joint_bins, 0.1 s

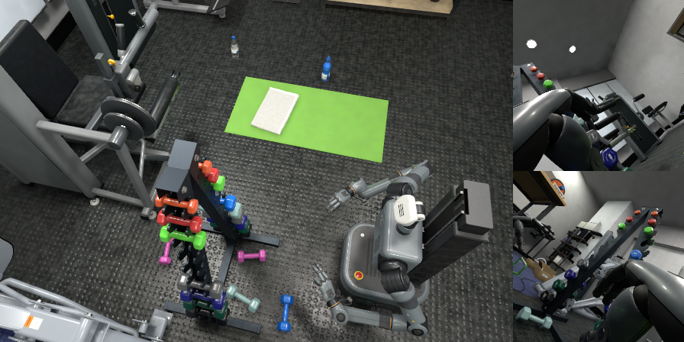R joints -49 59 -9 131 -9 31 38, 349 -186 356, 52 58 -63, 41 48 78, 50, tips 17 14 123, 27 80 124, 6 79 124, -13 40 66. L joints -41 25 2 121 -41 51 63, 375 203 393, 66 -62 -43, -27 34 -90, 96, tips 17 13 122, 29 -106 123, 6 -107 125, -13 -40 67. Torso joints 80. Base. Camera 498 724 2234, 15 -49 -86, -97 -23 -4

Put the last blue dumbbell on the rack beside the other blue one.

129 128 127 127 128 128 128 131 128 128 128 128 128 128 128 128 128 128 128 128 131 132 125 124 147 127 112 255 128 128 128 128 128 128 128 128 128 128 128 128 129 128 128 128
